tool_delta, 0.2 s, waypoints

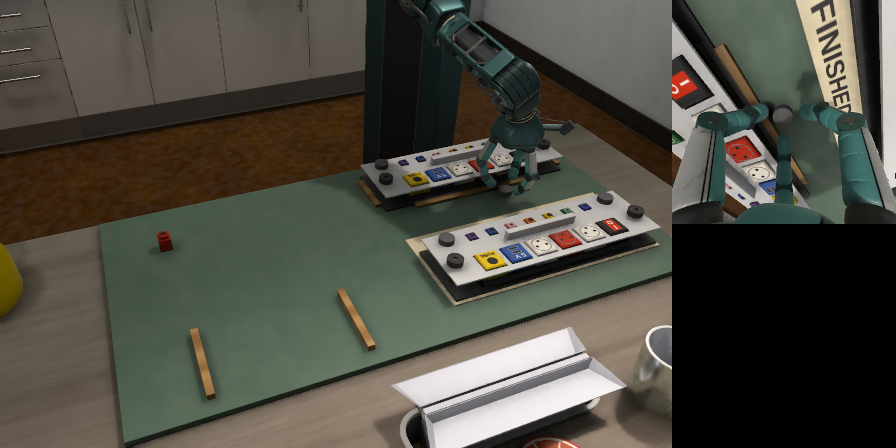R 335 658 999, 0 100 0, -55 0 -84, 43, tips 0 -30 152, 25 15 152, -25 15 152. Base. Camera 1457, 0 61 79, 100 1 0

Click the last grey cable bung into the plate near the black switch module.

R501499501500500510490t500506498i493495498m507496498 B500500500
